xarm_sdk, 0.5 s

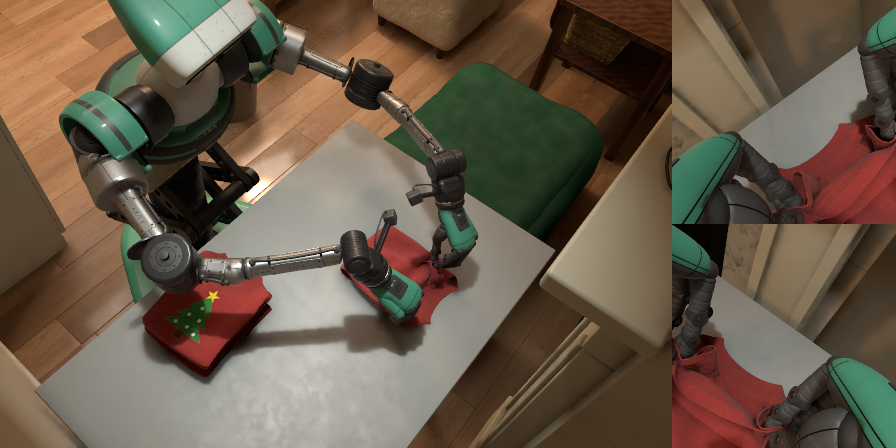R 707 -28 831, -9 21 -97, 99 13 -6, 0, tips 14 43 124, 23 52 126, 2 49 125, -13 47 122, -28 49 109. L 719 103 830, -12 -20 -97, -97 24 7, 0, tips 16 -37 125, 22 -52 126, 9 -51 126, -13 -47 121, -28 -49 110. Base. Camera 899 -602 1952, -30 47 -83, 80 60 5
right.set_servo_cartesian([706.6, -27.8, 831.1, -176.4, -12.9, 96.8])
right.set_gripper_position(0)
right.move_thumb(14.1, 42.7, 123.8)
right.move_index(22.8, 52.2, 126.2)
right.move_middle(1.8, 49.3, 124.7)
right.move_ring(-12.8, 46.6, 121.7)
right.move_little(-27.5, 49.1, 109.3)
left.set_servo_cartesian([718.6, 103.5, 830.3, 176.1, -12.7, -103.2])
left.set_gripper_position(0)
left.move_thumb(16.2, -36.9, 125.2)
left.move_index(22.1, -52.0, 126.1)
left.move_middle(8.6, -50.7, 126.1)
left.move_ring(-12.7, -47.4, 121.3)
left.move_little(-27.6, -49.4, 109.5)
base.move(0.0, 0.0, 0.0)

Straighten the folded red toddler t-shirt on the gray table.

right.set_servo_cartesian([711.4, -26.6, 824.8, -175.7, -13.2, 97.1])
right.move_thumb(19.8, 76.8, 104.7)
right.move_index(18.2, 29.2, 115.0)
right.move_middle(4.4, 40.1, 119.9)
right.move_ring(-12.7, 47.3, 121.7)
right.move_little(-27.3, 49.3, 109.3)
left.set_servo_cartesian([722.8, 104.1, 825.3, 175.8, -13.0, -103.6])
left.move_thumb(19.9, -76.4, 104.3)
left.move_index(18.7, -29.6, 115.0)
left.move_middle(4.6, -38.2, 119.1)
left.move_ring(-12.7, -47.6, 121.3)
left.move_little(-27.5, -49.3, 109.5)
